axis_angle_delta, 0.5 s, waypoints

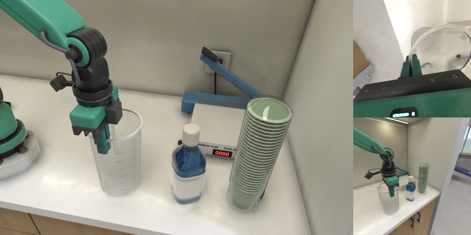R 350 -64 177, 0 0 -100, 0 100 0, 4. Camera 566 -431 553, -13 79 -59, 98 18 3

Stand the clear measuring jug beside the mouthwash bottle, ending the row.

position: 0.0 0.0 1.1; rotation: -0.01 1.00 -0.08 0.1; gripper: 8.0
